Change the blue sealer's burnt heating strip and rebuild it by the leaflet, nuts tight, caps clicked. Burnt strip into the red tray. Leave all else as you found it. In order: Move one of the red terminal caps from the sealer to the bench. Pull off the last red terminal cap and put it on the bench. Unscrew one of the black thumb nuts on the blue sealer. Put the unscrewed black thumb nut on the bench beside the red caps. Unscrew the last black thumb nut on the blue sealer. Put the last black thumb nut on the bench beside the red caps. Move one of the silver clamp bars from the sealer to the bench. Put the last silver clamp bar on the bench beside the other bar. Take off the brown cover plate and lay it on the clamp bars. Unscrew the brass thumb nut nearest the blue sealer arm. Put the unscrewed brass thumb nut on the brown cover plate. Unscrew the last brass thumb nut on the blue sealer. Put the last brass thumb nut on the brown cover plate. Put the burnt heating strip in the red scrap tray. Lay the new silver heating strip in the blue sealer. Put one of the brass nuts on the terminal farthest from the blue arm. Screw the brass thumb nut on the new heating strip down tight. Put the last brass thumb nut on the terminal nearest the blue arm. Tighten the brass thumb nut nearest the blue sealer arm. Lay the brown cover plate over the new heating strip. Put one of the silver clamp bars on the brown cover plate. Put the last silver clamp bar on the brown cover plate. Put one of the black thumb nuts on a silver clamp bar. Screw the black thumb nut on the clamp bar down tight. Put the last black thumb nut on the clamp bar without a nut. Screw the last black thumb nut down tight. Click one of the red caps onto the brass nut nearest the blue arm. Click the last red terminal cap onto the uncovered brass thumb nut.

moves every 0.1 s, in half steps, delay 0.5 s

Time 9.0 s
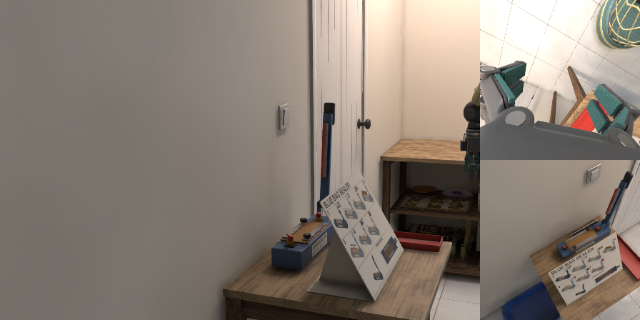C511 R706626772500600501476501403112e745465724

hold
R501496499
R501486499e500486500
R500472500e499472501
R499460499e500462500
R500452497e504456496
R501448499e504454493
R501454499e503458497
R500460500e500462500
R499464501e499462501
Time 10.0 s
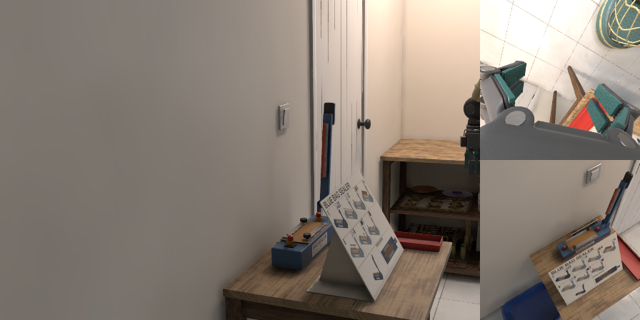C511 R706622772500600501476500403112e745462724

R499462499e499462501
R500462497e499460501
R501458499e500460500
R500458500e500460500
R500460500e499460501
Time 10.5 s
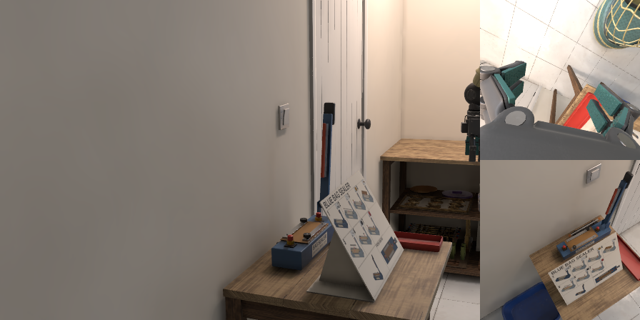C511 R706609772500600501476500403112e746450723

R500460500e499458501
R500464497e497462503
R500472497e493468507
hold
hold
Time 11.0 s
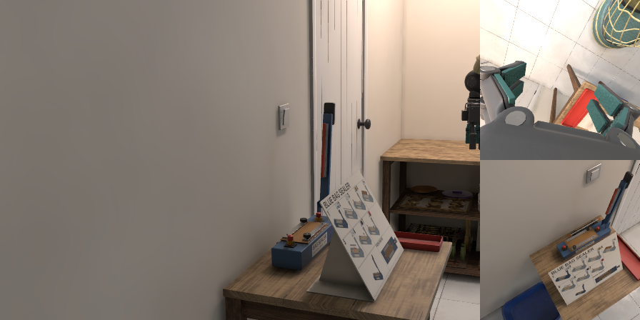C511 R706598772500600501476500403112e746439723

R500500500
hold
hold
hold
B501500505
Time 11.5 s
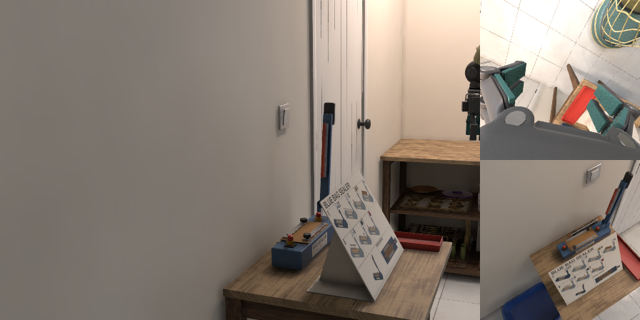C511 R706591772500600500476500403112e744430725

B504500516
B507500529
R493498496 B511500542
B514501554
R496500496 B515501562
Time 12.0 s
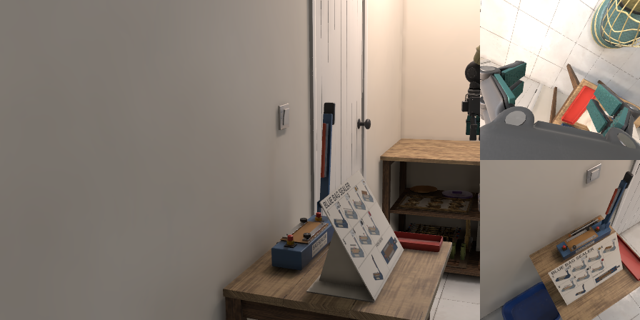C511 R705591772500600501476500403112e745430724

B517501568
B518501571
B518501571
B518501569
B517501564
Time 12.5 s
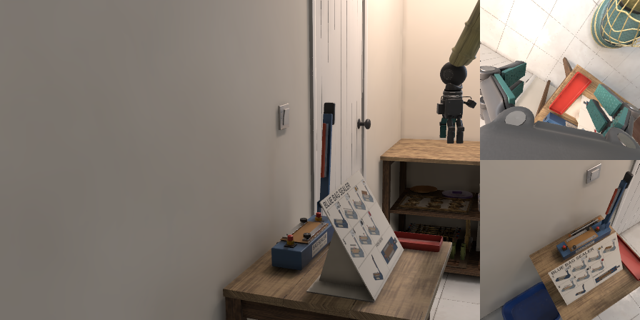C511 R676591758500600500492500400112e725430718

B514501554
B511501544
B508500532
R503498503 B505500517
R506498505
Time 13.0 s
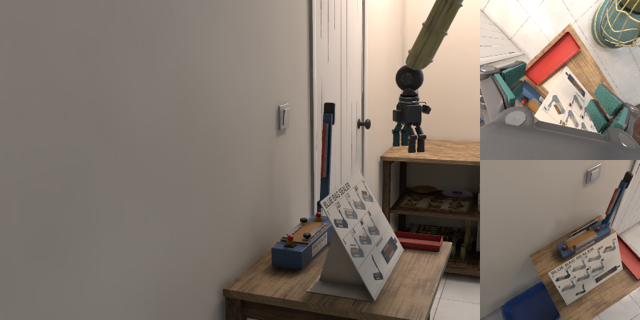C511 R630591723500600500518500402112e689430698

R504498504
hold
hold
hold
hold
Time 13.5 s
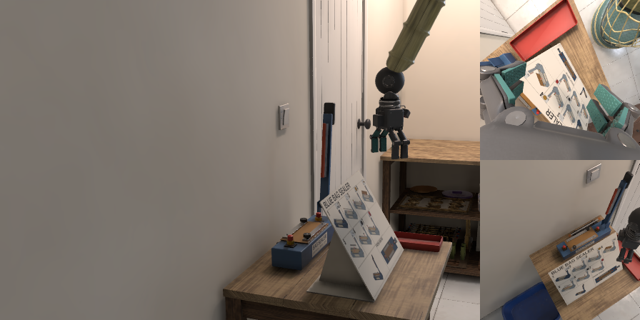C511 R613591703500600501530501405112e671430683

R496500499500502500500
R486500498500504500500
R473502495500508500500e486510501
R460504491501512499500e479514503
R450504487501514499500e473518500
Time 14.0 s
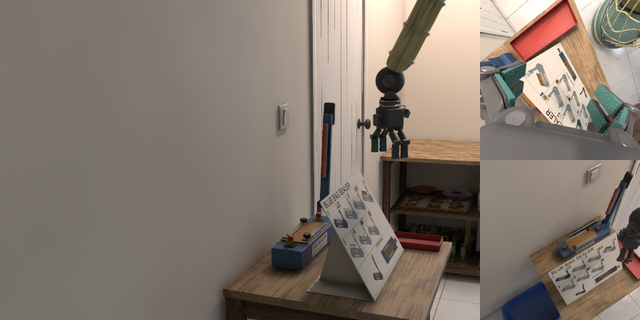C511 R613591703500600500530500405112e671430683

R441506485500516500500e467522501
R432508483500520500500e463526502
R425510479501524499500e459530501
R419510477501526501500e457534500
R415510473501530501500e456536501
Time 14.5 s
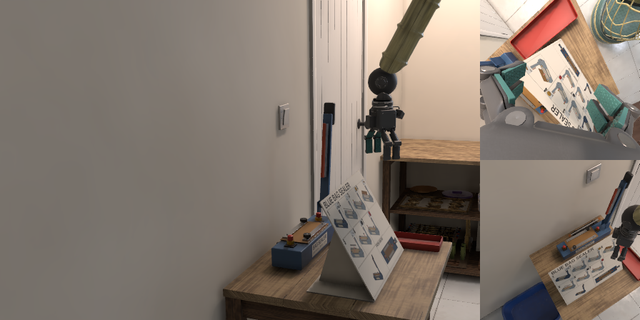C511 R606592702500600501523501403112e668432683

R413512468501532501500e454540504
R410512466500534500500e454544504
R409512464499534501500e454546504
R410512463500536503500e456546504
R414512464500536503500e456548504
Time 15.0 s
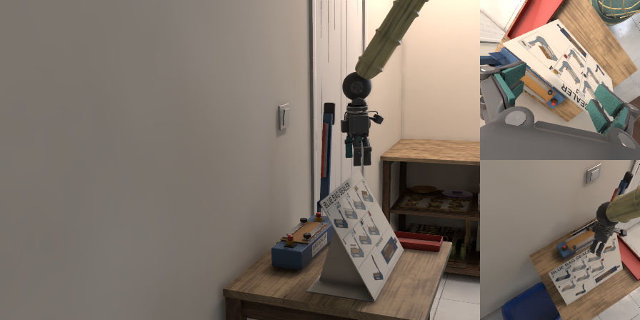C511 R586595697501600501501501400112e657440682

R419510465500538503500e459548507
R423508469500538503500e464546508
R427508470500536503500e466546505
R436508473500534503500e469544505
R442506478499534504500e473540506
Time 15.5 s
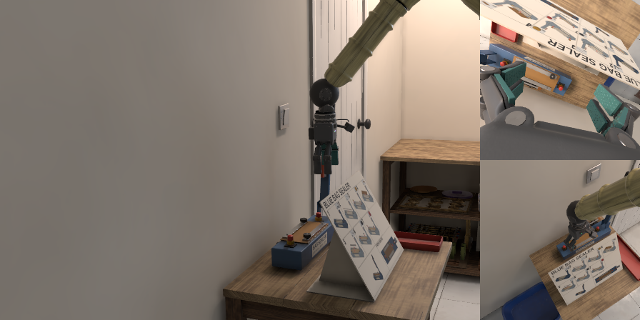C511 R560598687502600501467502406112e644452683

R449506482499532504500e478536507
R456504483499528501500e479534506
R462504488499524501500e482530505
R471502493500520503500e488522505
R480500496500514503500e493516505
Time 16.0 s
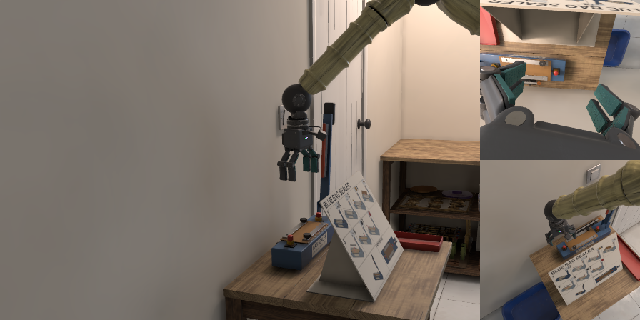C511 R540601679502600501436502423112e633466683

R487500494499510501500e495512503
R494500495e496506502
hold
hold
hold
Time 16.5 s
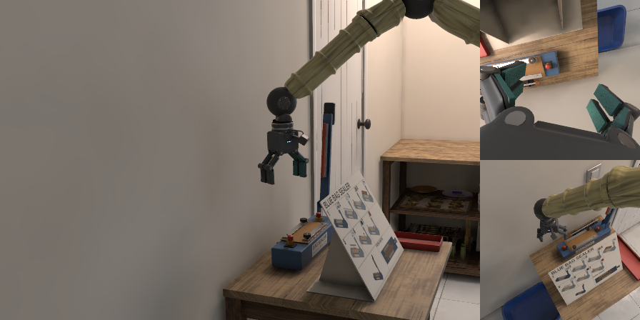C511 R529602676500600500420501441112e628475684

R501498501
hold
R501504501500500500460
R504518504500500500460
R508540512500500500460
R510570522501500501460
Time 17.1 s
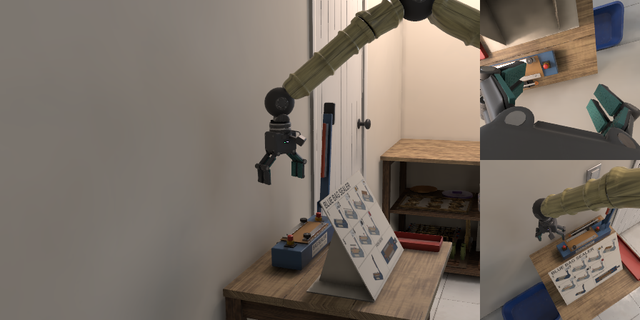C511 R528602675500600500418500443112e627476685

R513594530501500501462e480550517
R518608534e477560523
R518608534500502500500e477562517
R516592527e481554512
R514572520e487544512
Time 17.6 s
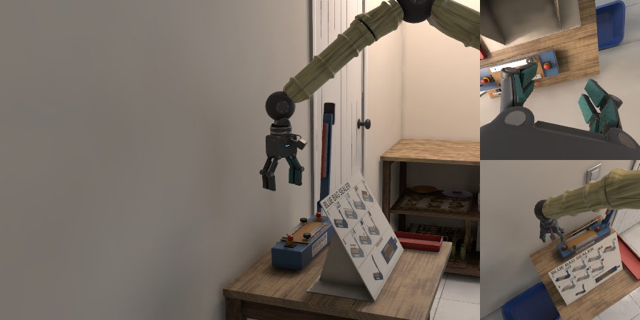C511 R529607677500600500418500443073e626478685

R511548515
R508528509
hold
hold
hold
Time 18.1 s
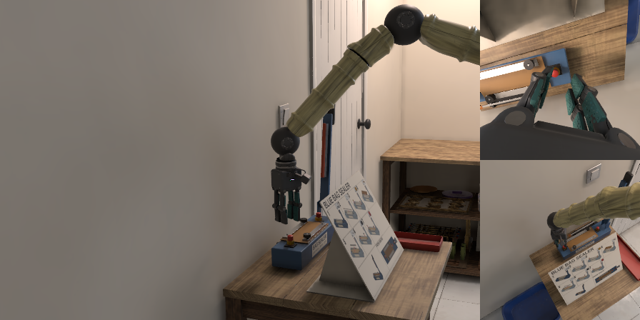C511 R533635686501600500417500444035e620494690

R501498499
hold
hold
R500498497
hold
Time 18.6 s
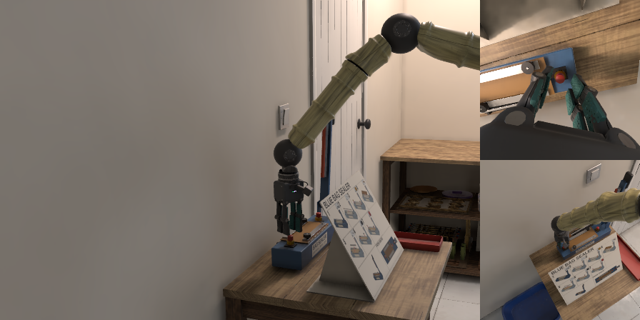C511 R534642688500600500417500444035e618499691

hold
R501498496
hold
hold
R501498501
R501498499
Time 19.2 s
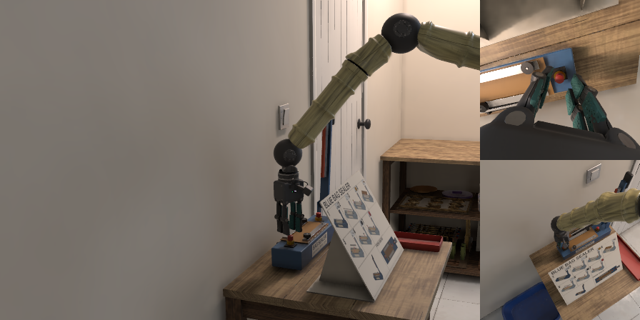C511 R534642688500600500417500444035e618499691

R501502499
R501512501
R503522503
R504526501
R503522500
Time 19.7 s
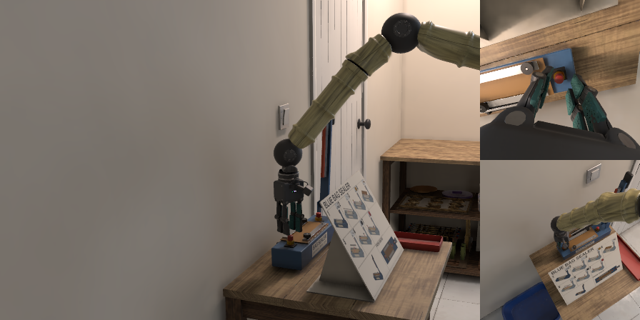C511 R534642688500600500417500444035e618498690

hold
hold
R500498500500500500474
hold
hold
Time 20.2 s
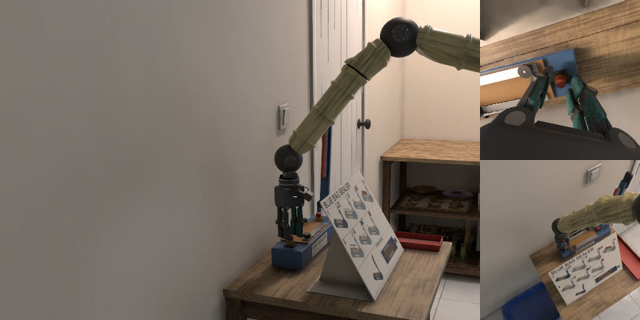C511 R535647688500600500417500444035e617501690

hold
hold
R503498500503500500495
hold
R501498501500500500500
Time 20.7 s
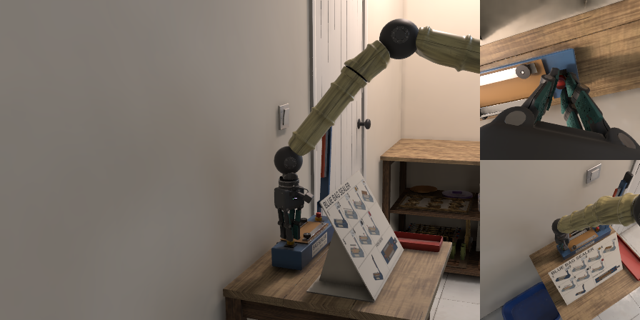C511 R534648688500600500417500444015e617503690

hold
R501498501
R500496497
R498492493
R497476492
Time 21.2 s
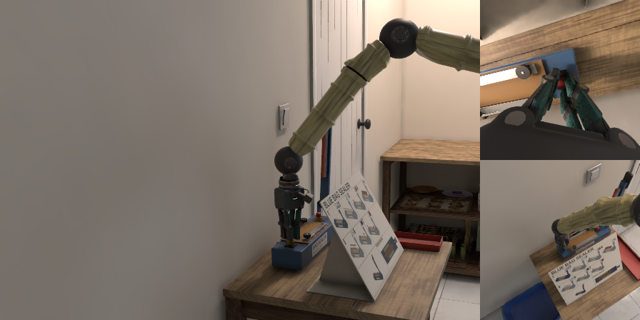C511 R534648688500600501417500444014e617502689

R498456490
R498458490
hold
hold
hold
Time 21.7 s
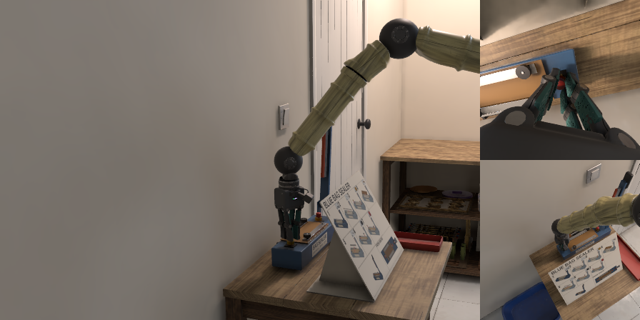C511 R534648688500600501417501444013e617502689

R501498501
R504496501
R500498497500504500500
R487502488500516500500
R472506480500534500500
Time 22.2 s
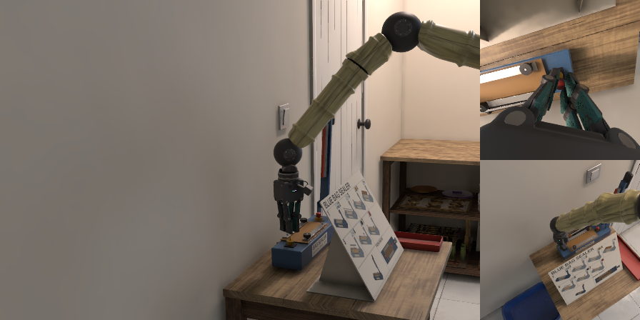C511 R534642686500600501417500444013e618498689

R455514466501556501500e477534448
R445522459501576501500e470552434
R444530461501586501500e472562429
R448538468501590501500
R458550481500592503500
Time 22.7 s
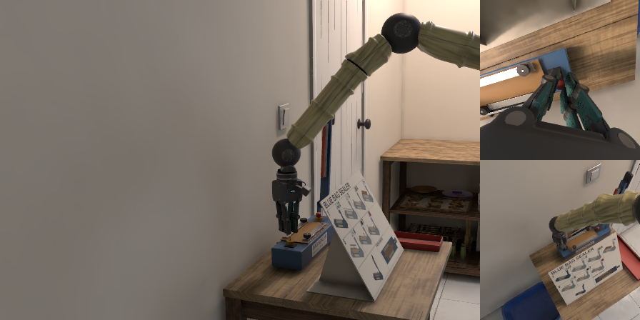C511 R532642685500600500413500452013e618499688

R469558496500588503500
R481564512500580503500
R490564520501566501500
R496552520501546501500
R501536511500528503500
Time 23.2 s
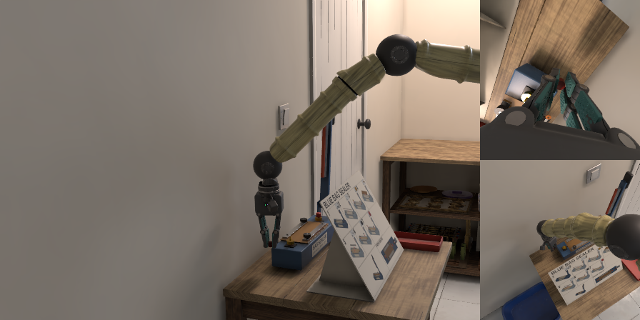C511 R518650676501600501403501526013e610514671

R503524505500514503500
R501516501501504501500
R502508504
hold
hold
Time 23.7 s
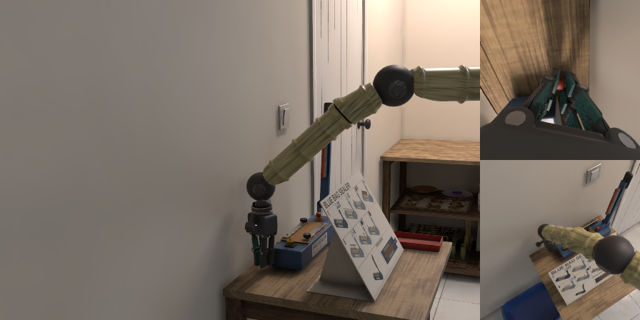C511 R513667679501600500437500577013e607534664

R501498499
hold
R501498499500500500519
hold
hold
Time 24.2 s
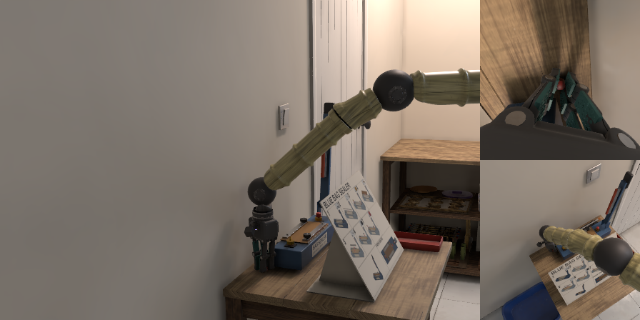C511 R514670680500600501439500580013e607538664

hold
hold
R500498497
hold
hold
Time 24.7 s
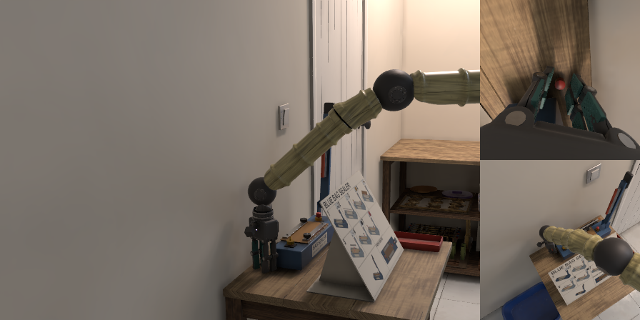C511 R514670680500600501439500580033e607538664

R501484501
R501464499
R503440497500502500500
R508426499
R516420503500502500500e509416511
R526424507e513412512
R542436516500498500500
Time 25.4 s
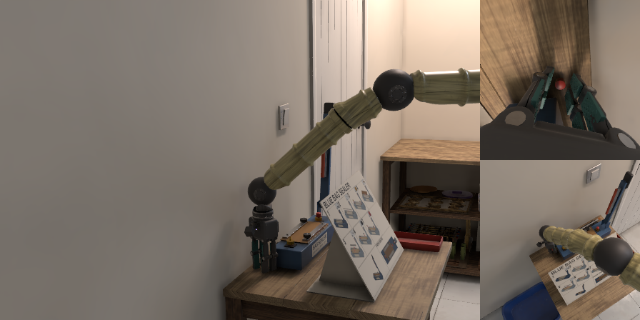C511 R514669680500600501439500580033e607536664

R554450524500494497503
R558466540501494496500
R556478552503492497500
R551488564503490497500
R545494567501490496500
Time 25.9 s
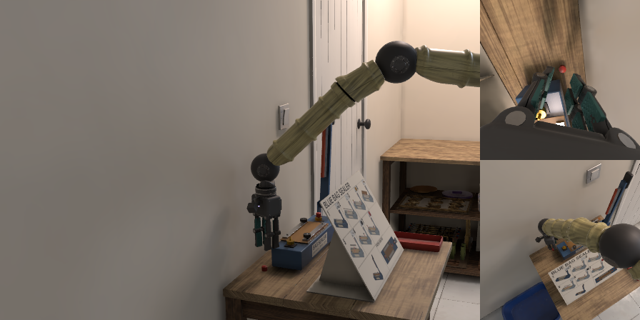C511 R517650681499600500441499580033e609516665

R541498571501490496500
R538498571503490497500
R538500571503490497500
R538500574503490497500e515492553
R536502574503490497500
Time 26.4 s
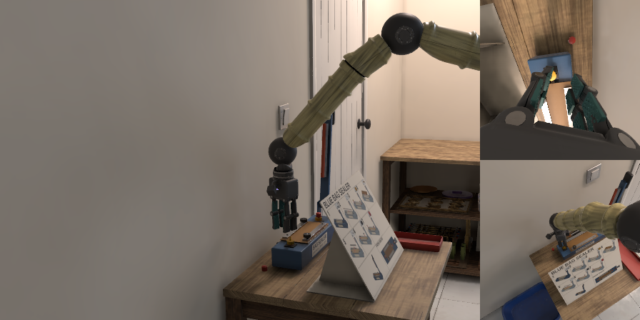C511 R531641693501600502435499576036e615498672

R537504573503490497500
R538504571503490497500
R540502570503488497500
R542500570504486498500
R544498565504484498500
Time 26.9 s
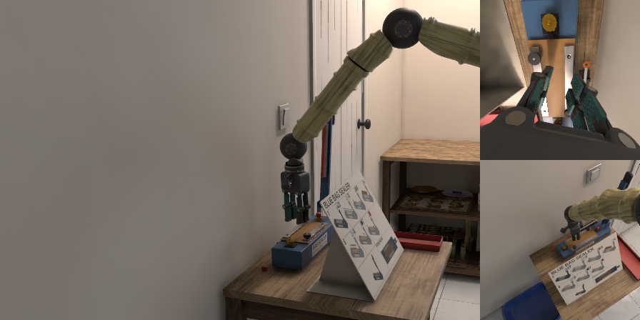C511 R542641713503600504428500569036e619495686

R545498561505480497500
R540498554507476495500e516490527
R532498539507478495500e511494521
R520496523505484497500
R508496509504492498500
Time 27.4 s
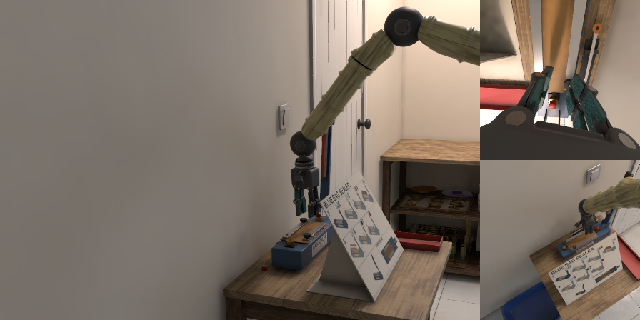C511 R553642734505600506420500560036e623494699

hold
hold
R501500499500500500500
hold
R501498499
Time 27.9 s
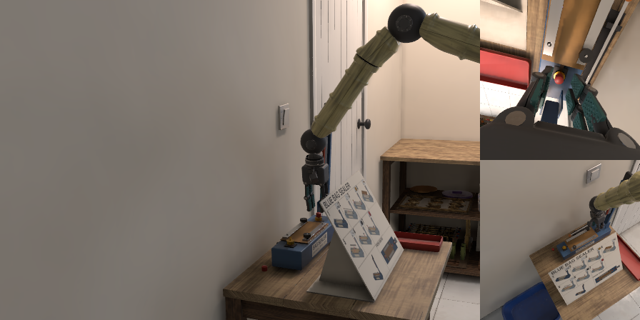C511 R562642747506599512410500544036e627491706

R500498497
hold
R500500497
R501508499
R501518499
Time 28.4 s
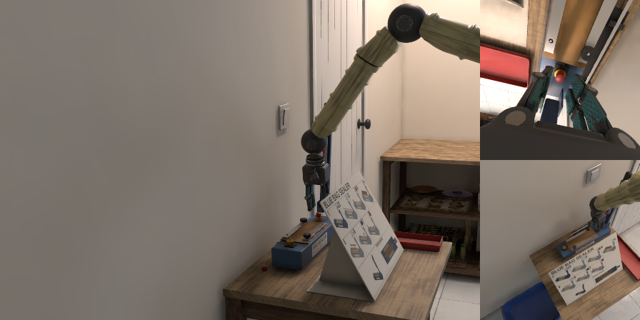C511 R562642747506599513410500543036e627491705

R501524499
R501522501
R501512501
R503500500
R503496500
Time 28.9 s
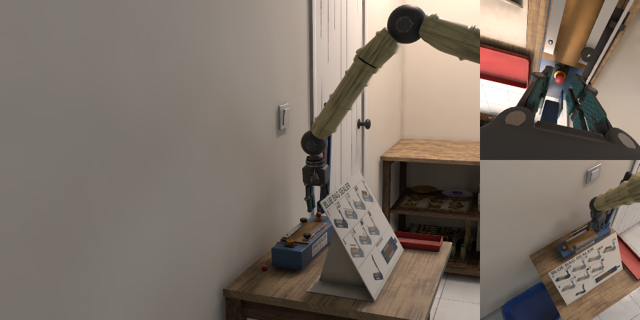C511 R562644747506599513410500543036e626492705

R503498500500500500473
hold
hold
hold
R500498500
